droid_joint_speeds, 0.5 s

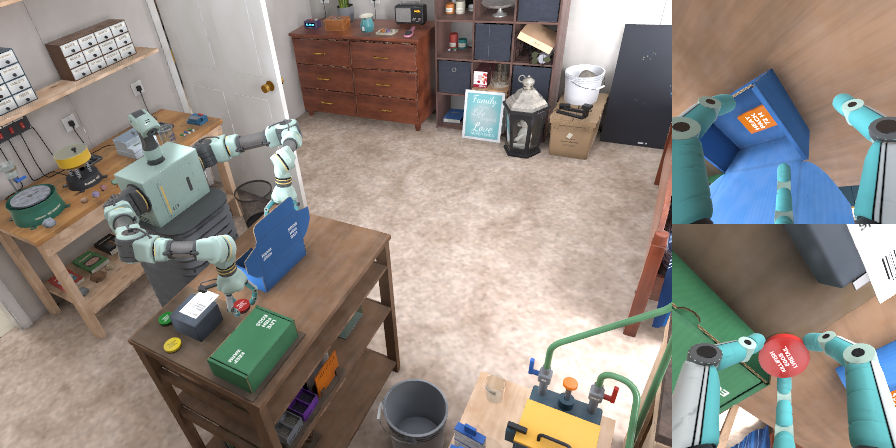R joints 104 31 -107 63 -108 104 63, 623 -267 929, 0 0 -100, -41 91 0, 50, tips 0 -31 146, 27 16 146, -31 18 146. L joints 99 37 -90 99 -105 98 120, 505 126 952, 0 -24 -97, 4 97 -24, 114, tips 0 65 147, 56 -32 146, -56 -32 147. Torso joints 283. Base. Camera 1627 -947 2053, -51 62 -60, 83 55 -13

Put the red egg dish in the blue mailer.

[0.07, -0.01, -0.02, -0.03, 0.01, 0.07, -0.06, 0.75, 0.000, 0.000, 0.000, 0.000, 0.000, 0.000, 0.000, 0.000, 0.000, 0.00, 0.00, 0.00, 0.00, 0.00, 0.00, 0.00, 0.20, 0.000, 0.000, 0.000, 0.000, 0.000, 0.000, 0.000, 0.000, 0.000, 0.000, 0.000, 0.000, 0.000]
